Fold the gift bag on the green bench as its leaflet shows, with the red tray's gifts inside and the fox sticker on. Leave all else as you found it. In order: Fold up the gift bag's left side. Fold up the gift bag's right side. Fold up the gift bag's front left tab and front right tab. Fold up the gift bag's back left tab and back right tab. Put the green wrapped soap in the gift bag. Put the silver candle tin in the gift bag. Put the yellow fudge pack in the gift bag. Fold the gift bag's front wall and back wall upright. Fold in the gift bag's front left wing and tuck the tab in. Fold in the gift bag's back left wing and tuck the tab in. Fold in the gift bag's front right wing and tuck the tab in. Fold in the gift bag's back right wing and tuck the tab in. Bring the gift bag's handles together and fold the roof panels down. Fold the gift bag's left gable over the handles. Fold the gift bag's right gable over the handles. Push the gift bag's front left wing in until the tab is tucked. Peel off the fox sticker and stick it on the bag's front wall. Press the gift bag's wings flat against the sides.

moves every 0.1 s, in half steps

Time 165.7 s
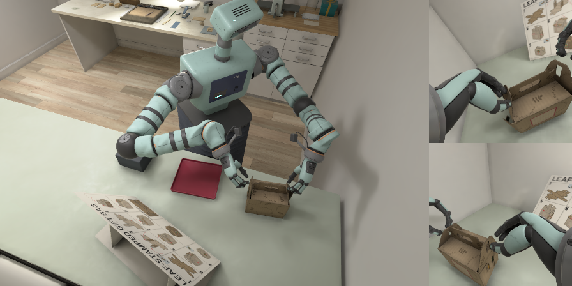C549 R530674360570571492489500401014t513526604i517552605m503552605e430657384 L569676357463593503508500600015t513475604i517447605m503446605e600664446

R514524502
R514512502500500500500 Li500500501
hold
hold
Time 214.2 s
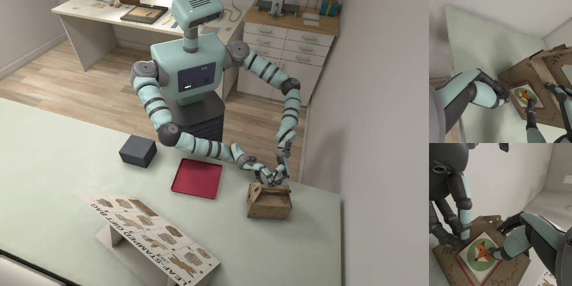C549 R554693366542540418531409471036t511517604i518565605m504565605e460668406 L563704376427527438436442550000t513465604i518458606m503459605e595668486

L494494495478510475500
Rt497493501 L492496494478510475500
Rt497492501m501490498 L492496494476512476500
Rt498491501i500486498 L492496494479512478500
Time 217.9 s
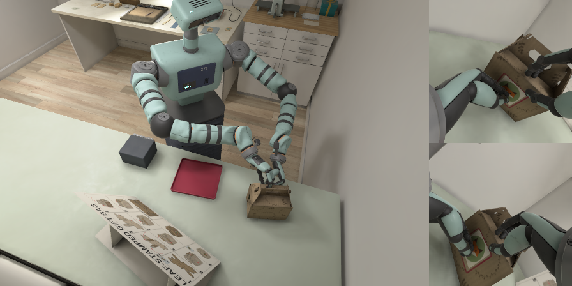C549 R551688365521586453550449430021t513523605i518557605m503558606e457649401 L556702370424530442435469569000t512465604i518458605m503459605e591671482

R500514500m501492499 L497496497t501497499
L497494492
L498494490502502501500
Ri500496499 L497494492
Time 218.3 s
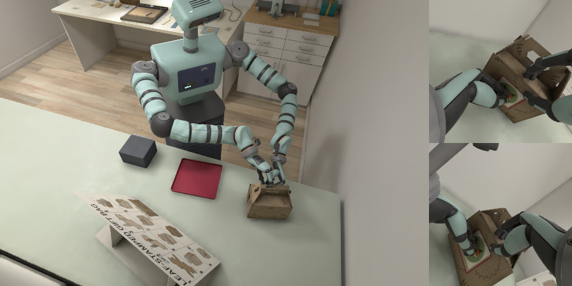C549 R552688365521586453550449430020t513523605i518556606m504555605e457649401 L555702368424530443435468569000t512466604i518459605m503459605e590670480

Rm500494499 L498500495
L497504497
Lt501496499i500501500
Ri500496498
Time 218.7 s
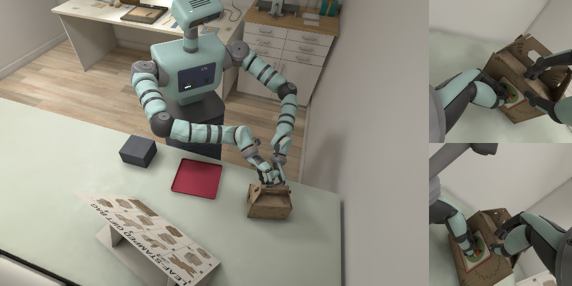C549 R552688365521586453550449430020t513523605i518555605m504555605e457649401 L555702368424530443436468569000t512467605i518460605m503459605e590669480

Lt501496499
hold
Li500499500
Ri500498500 Lt500497498
hold
Rm500495499
Ri500499500 Lt501496499
L499500497
L500500496
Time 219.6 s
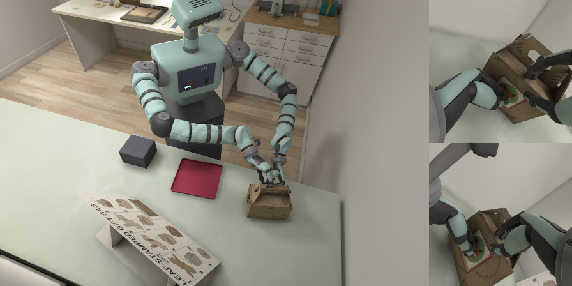C549 R552688365521586453550449430019t513523605i518554605m503556605e457649401 L555702368424530443436468569000t511467604i518461604m503459605e590669479

Ri500499500 L500500496
L500500496
Ri500500501 Li501497501
Lt501496498i501496501
hold
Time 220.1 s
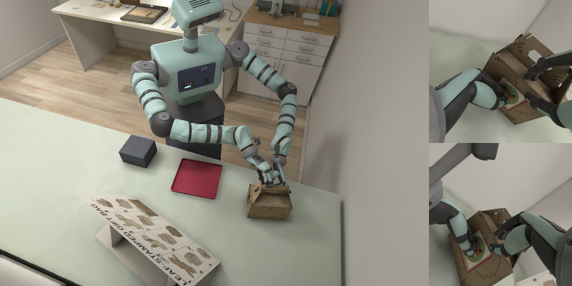C549 R552688366521586453550449430020t513523605i518555605m503556606e457649401 L556703367424530443436468569000t511468604i518462604m503459605e589669479

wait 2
Rm501494499
Ri500501500 L499500497i501495501
L500506496
L500512496t501496499
L499516497
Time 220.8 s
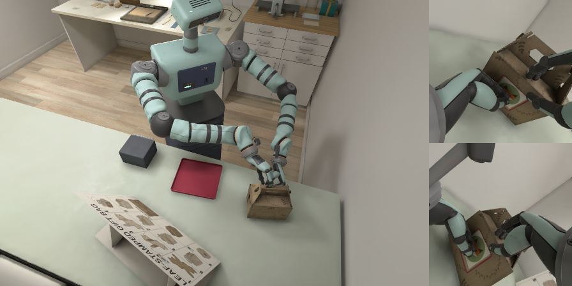C549 R552688365521586453550449430020t513523605i518555605m504556605e457649401 L556704367424530443436468570000t511469604i518463604m503460605e589669479

L499518497
L502518496t501496499
Rm500494499 L502516496
hold
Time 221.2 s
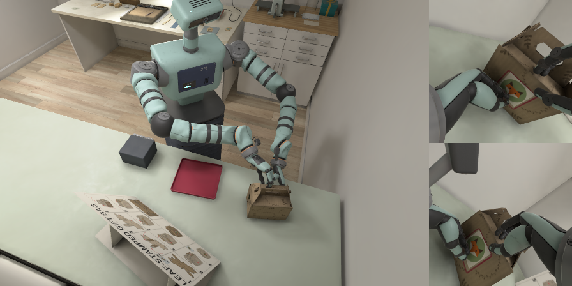C549 R552688365521586453550449430020t513523605i518555605m504556605e457649401 L556707367423530443436468570000t510469604i518463603m503460605e588670478

L499504497i502494502
Lt500496499
Rm500494498
Ri500501499 L495500498
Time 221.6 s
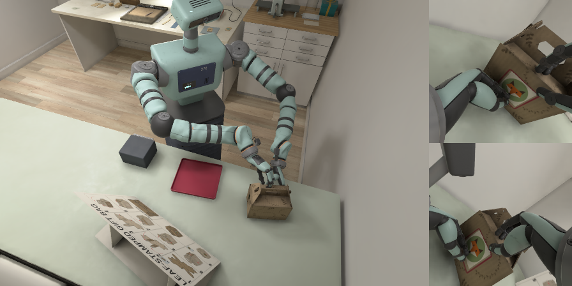C549 R552688365521586453550449430020t513523605i517555605m503556605e457649401 L556708367424530443436468569000t510469604i518464603m503460605e588671478

L486500498t501497499
L477498498
L472496499
Ri501500501m501494500 L475492498
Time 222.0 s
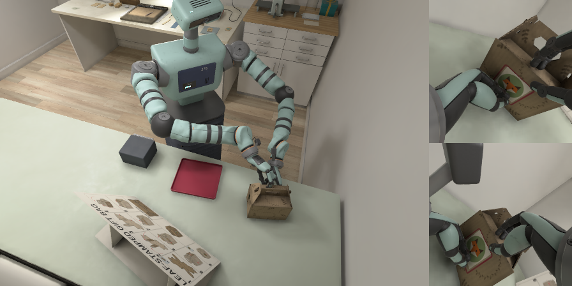C549 R552688365521586453550449430020t513523605i517556604m503556604e457649401 L553708367424530443436468569000t510469604i518463604m503459605e587674479

L482484496
L490476498e502488495
L497472497e506482496
L499472497e504484495
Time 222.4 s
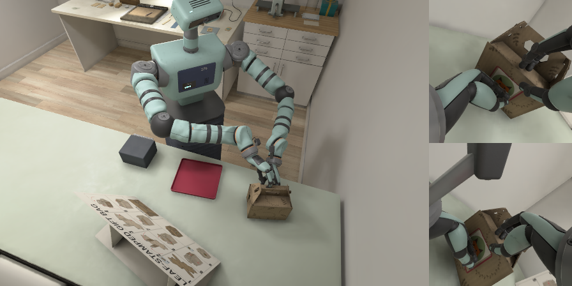C549 R552688365521586453550449430021t513523605i518556605m504556605e457649401 L551704367424530443435468569000t510469604i518463604m503460605e588673479

L497470497e503484497
L499472497e504484495
Ri499499500 L508480497i501494501e506482496
L517488497i501494501
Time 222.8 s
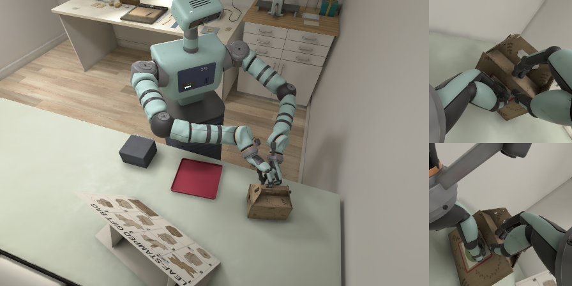C549 R552688365521586453550449430021t513523605i518556605m504556605e457649401 L552699367424530443436468569000t510469604i518463604m503459605e589670479

L521494496i501494501
L523498497
L526498496
Ri500498500 L526500496
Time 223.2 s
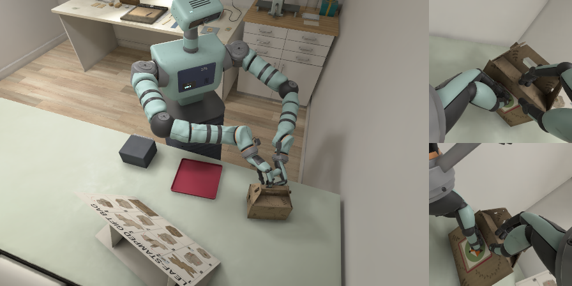C549 R552688365521586453550449430021t513523605i517556606m504556605e457649401 L557698367423530443436468570000t510469604i518463604m503460605e591666479

Rm500493499 L521504496
L517508497
L510516498
L503524497
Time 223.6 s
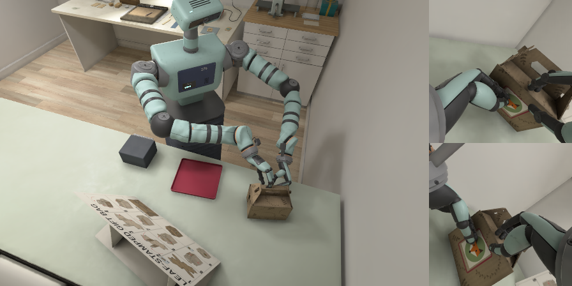C549 R552688365521586453550449430020t513523605i517556606m503556605e457649401 L561700367423530443436468569000t510469604i518463604m503460605e591664478

L499526497
Ri501498499 L498526499
L496526498e491506491
Rm501492499 L497524497
